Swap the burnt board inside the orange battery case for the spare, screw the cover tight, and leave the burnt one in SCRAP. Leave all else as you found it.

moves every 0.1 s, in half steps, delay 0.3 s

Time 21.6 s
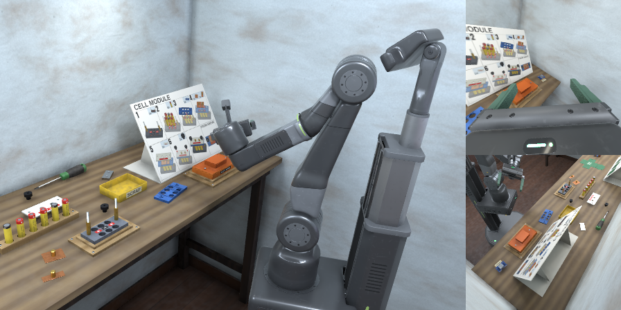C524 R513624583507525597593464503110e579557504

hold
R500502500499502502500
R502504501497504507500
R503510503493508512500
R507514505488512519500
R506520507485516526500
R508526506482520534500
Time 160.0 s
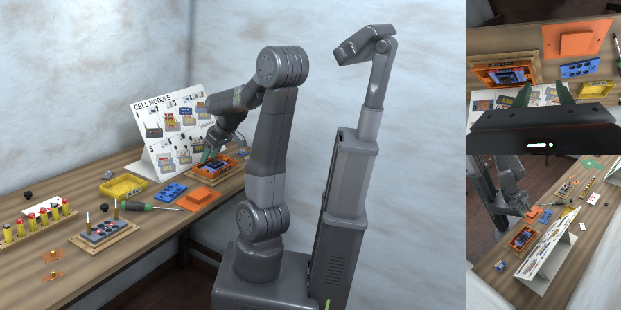C524 R492662600466591522444499417050e536556514

R513512568
R511520548
R506520528
R502516512
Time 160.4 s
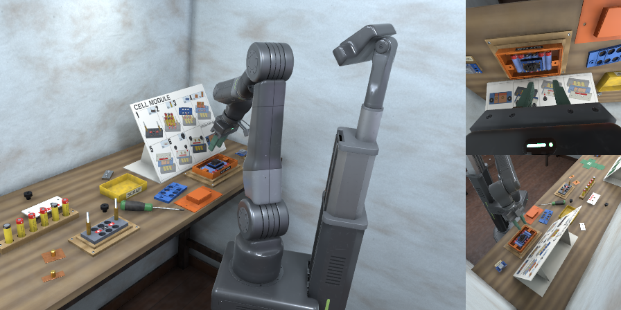C524 R498661625465591523444500417038e530557531

R501508503
R501502498
hold
hold
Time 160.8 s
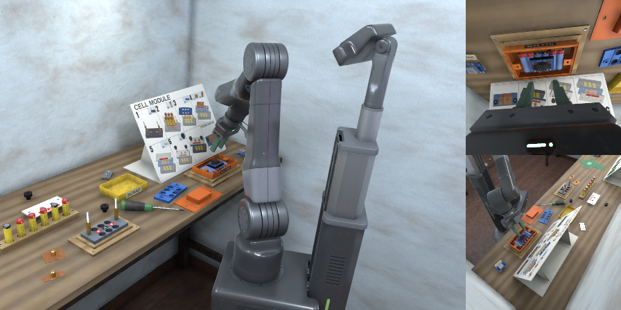C524 R499665630465591524443500418038e528559539

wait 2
R501510498
R501522498
R498536499
R498546499500498500500
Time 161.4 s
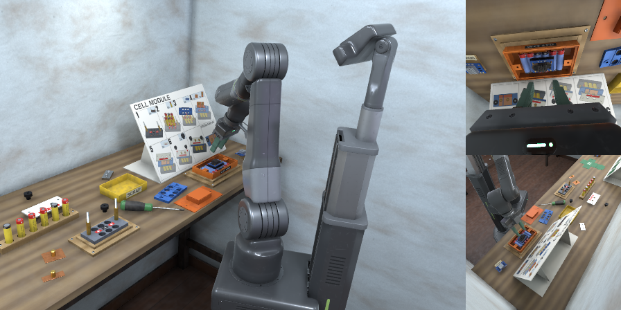C524 R499665630465591524443500418038e528559540

R499542497
R501528498
R501516498
R501508498
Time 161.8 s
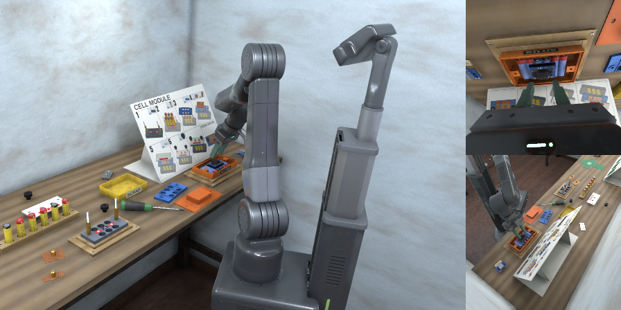C524 R499673631465591524444500417038e527561544

hold
hold
R499498497500500500462
hold
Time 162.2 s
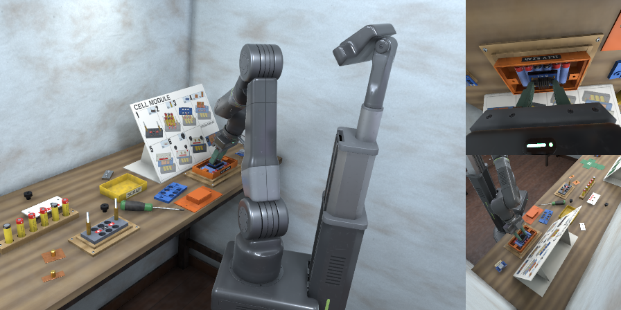C524 R499677630465591524444500417038e526562547

hold
hold
hold
hold
hold
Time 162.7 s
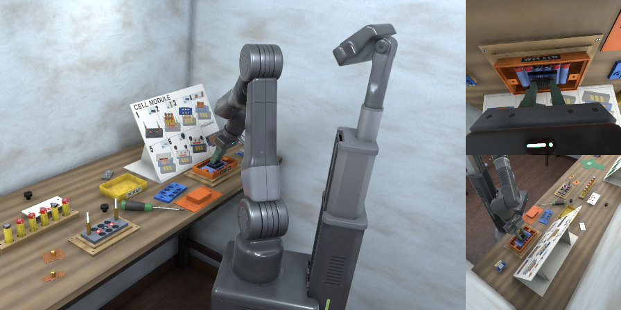C524 R499677630465591524444500417021e526562547

hold
R500496500
R500494500
R500490500
R498494499
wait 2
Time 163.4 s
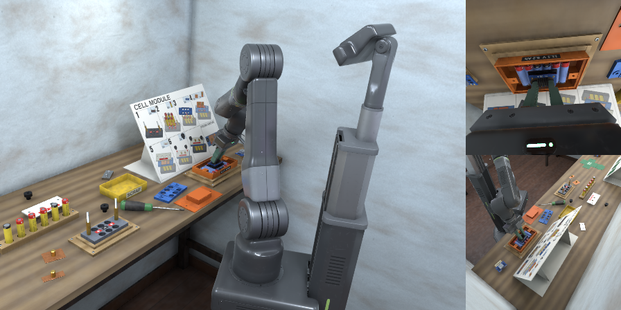C524 R499677630465591523444500417021e526561547

R501498498
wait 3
R501496498
R501492498
R499484497
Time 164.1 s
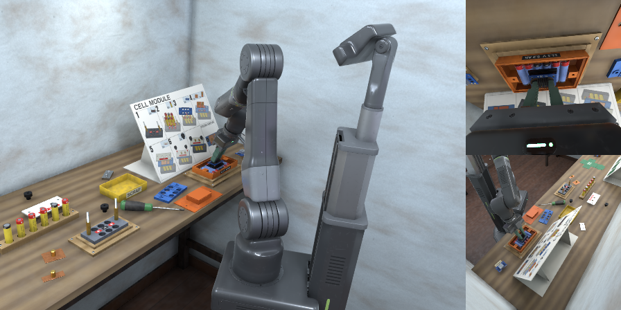C524 R499676631465591524444500417021e526561547

R497478497
R493468491
R485460485
R465460470
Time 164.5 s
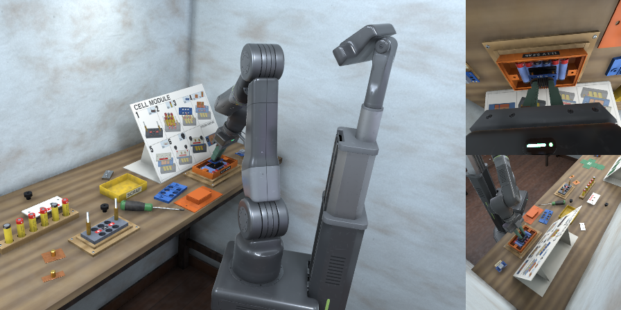C524 R499674630465591524444500417021e526561545

R447466456
R429480441500498500500
R416492431
R411498427500498500500
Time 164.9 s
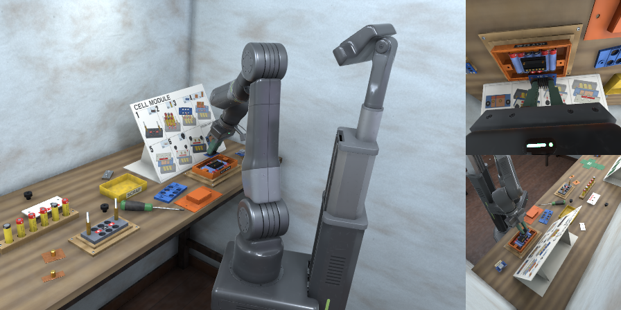C524 R493666626465591524444500417021e527559538

R409498426
R409498426499498502500
R407498425499496502500
R405498431
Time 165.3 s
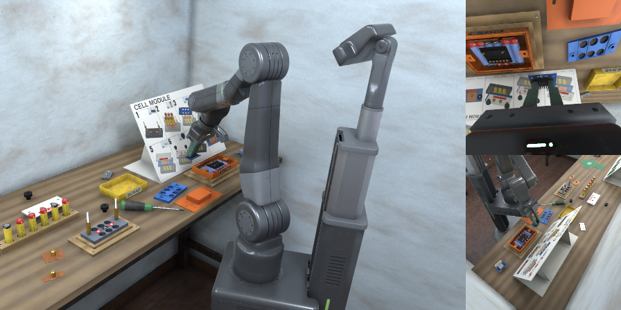C524 R475664611465591524445501417021e526557529

R403498436499498502500
R398500443499498502500
R398500449
R404508454500498500500
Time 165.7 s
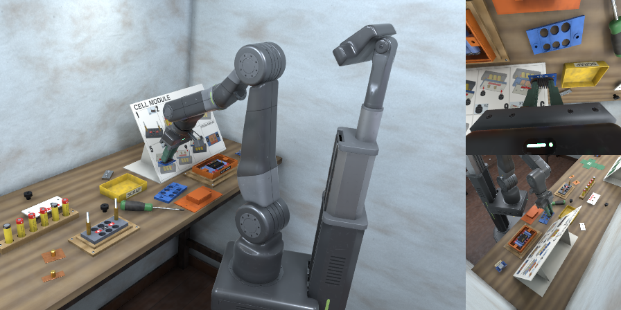C524 R454664596465591523446500416021e524557524

R415516461
R432522470499498502500
R453526477
R474522485
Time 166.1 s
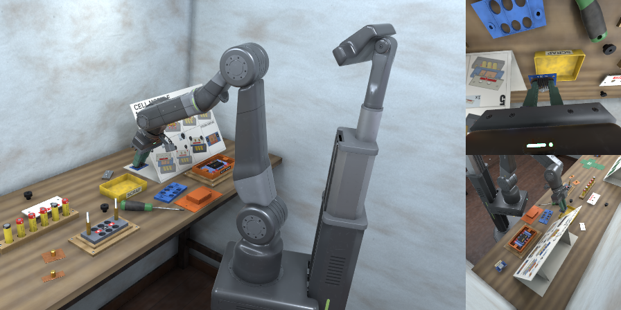C524 R432665585465591523447501415021e514559525

R488518493
hold
R503502499
hold
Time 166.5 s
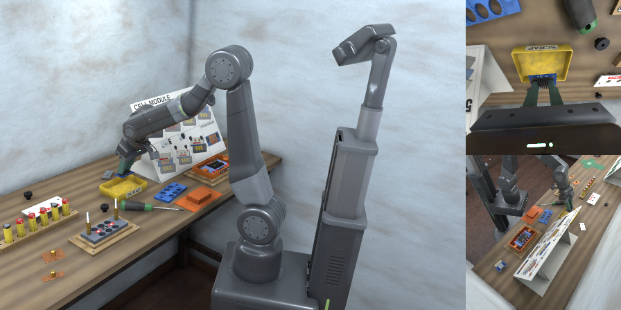C524 R422670580464591522448500415021e505561526

hold
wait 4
R503496499
hold
hold
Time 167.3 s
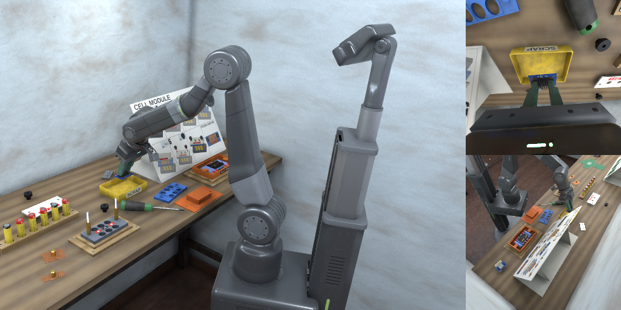C524 R422671580464591522448500415021e504561526

hold
R500512500
R500526500
R500542500
R503552499
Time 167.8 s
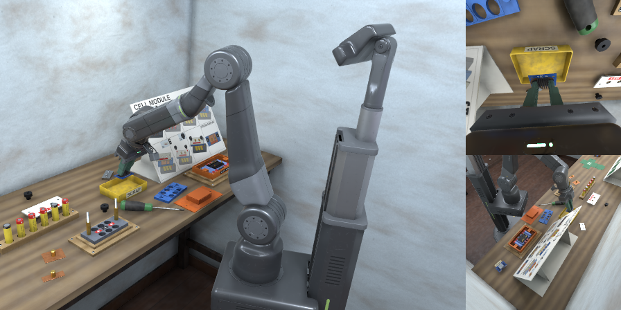C524 R422671580464591522448500415021e504561526

R503550499
R501538498
R503524499
R503512499
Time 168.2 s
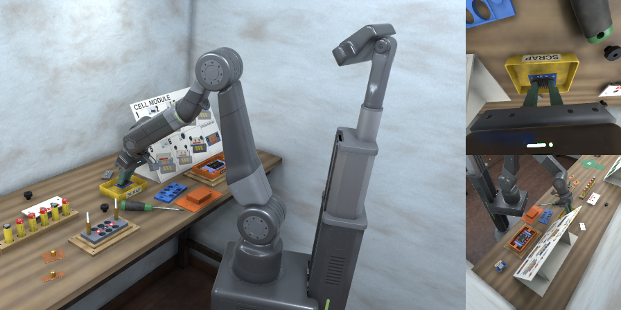C524 R422681580464591522448500415021e499564528

hold
hold
R501500498500500500517
hold
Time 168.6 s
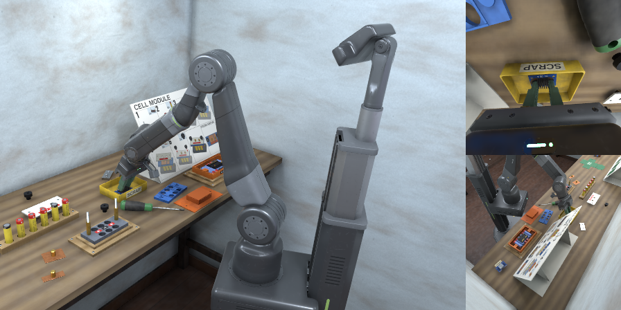C524 R422686580464591522448500415021e494566530

hold
hold
hold
hold
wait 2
